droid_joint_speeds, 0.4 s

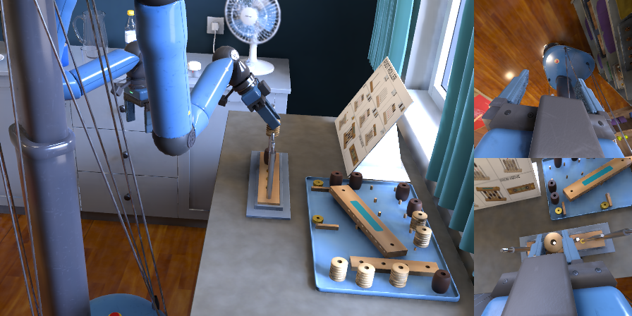R joints -31 3 112 -38 -98 61, 496 -126 195, 49 -43 -76, -65 -76 1, 36. L joints 6 -29 132 0 -103 0, 256 233 106, 0 0 -100, 10 -100 0, 94. Torso joints 785. Base. Camera -476 -1188 832, 55 69 -47, 80 -60 4

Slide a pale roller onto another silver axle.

[0.00, -0.10, -0.52, 0.00, 0.49, 0.39, 1.00, 0.00, 0.00, 0.00, 0.00, 0.00, 0.00, 0.00, 0.000, 0.000, 0.000, 0.000]
